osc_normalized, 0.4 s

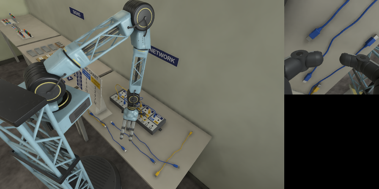R 346 -250 91, -18 1 -98, -95 -28 17, 27, tips 0 -26 157, 30 125 157, 0 24 160, -30 123 159. Base. Camera -250 -558 1050, 68 26 -69, 41 -91 6

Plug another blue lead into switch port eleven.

[0.067, -0.030, -0.146, -0.045, -0.155, -0.664, 0.65, 0.000, 0.000, 0.000, 0.000, 0.000, 0.000, 0.000, 0.000, 0.000, 0.000, 0.000, 0.000, 0.000, 0.000, 0.000]
